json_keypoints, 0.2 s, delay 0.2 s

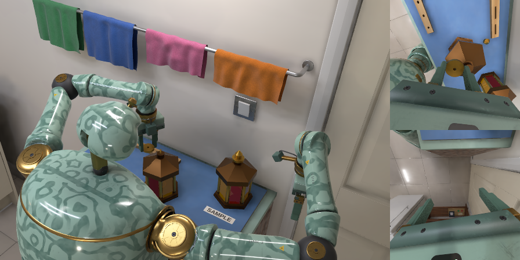R 410 -434 274, 0 -1 -100, 98 20 0, 110. L 410 110 239, 0 0 -100, 87 -49 0, 40. Base. Camera -446 -561 1119, 70 39 -60, 52 -86 4
{"right": {"points": [410.3, -433.1, 393.7, 346.7, -447.2, 273.7, 474.1, -421.1, 273.6]}, "left": {"points": [410.2, 110.1, 359.2, 435.9, 95.3, 239.1, 383.6, 124.5, 239.3]}, "base": [0.0, 0.0, 0.000]}

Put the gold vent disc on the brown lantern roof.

{"right": {"points": [410.4, -433.4, 393.4, 346.7, -447.3, 273.5, 474.1, -421.3, 273.4]}, "left": {"points": [438.9, 81.0, 365.1, 459.6, 62.2, 245.3, 419.2, 98.1, 244.9]}}
